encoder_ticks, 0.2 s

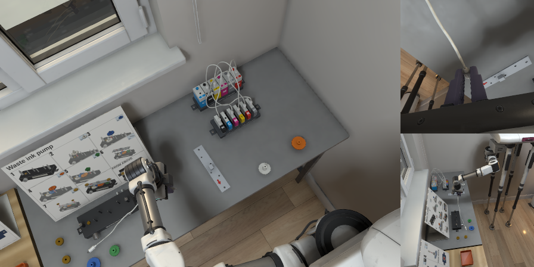R joints -83 106 109 96 -117 -74 -69, 634 285 124, -10 -21 -97, 91 -41 0, 11. Torso joints 652. Base. Camera 309 246 1245, 37 -12 -92, -49 -87 -8
1100,3249,3292,3144,712,1204,1259,11,652,0,0,2048

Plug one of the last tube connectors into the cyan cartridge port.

1105,3287,3248,3233,770,1219,1222,0,651,0,0,2048
